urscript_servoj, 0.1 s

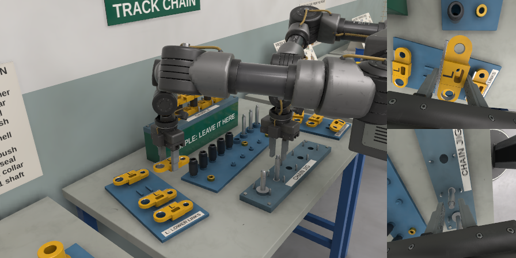R joints 98 -13 -109 103 -69 4 113, 376 68 114, 0 -1 -100, -100 -5 0, 28. L joints 98 33 -114 78 -71 9 39, 602 335 121, 2 1 -100, -100 9 -2, 50. Torso joints 805. Base. Camera -113 947 667, 64 -65 -42, -73 -68 -4
servoj([1.7191, -0.2310, -1.8948, 1.7903, -1.1959, 0.0639, 1.9638]) # right
rq_move(190) # right
servoj([1.7050, 0.5826, -1.9957, 1.3564, -1.2469, 0.1595, 0.6873]) # left
rq_move(140) # left
set_torso([0.805])
set_base([0.000, 0.000, 0.0000])

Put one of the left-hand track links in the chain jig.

servoj([1.7686, -0.1889, -1.8655, 1.8016, -1.2091, 0.1151, 1.9366]) # right
servoj([1.7780, 0.5981, -1.9980, 1.6634, -1.2476, 0.1321, 0.9904]) # left
rq_move(163) # left
set_base([0.000, 0.000, 0.0002])
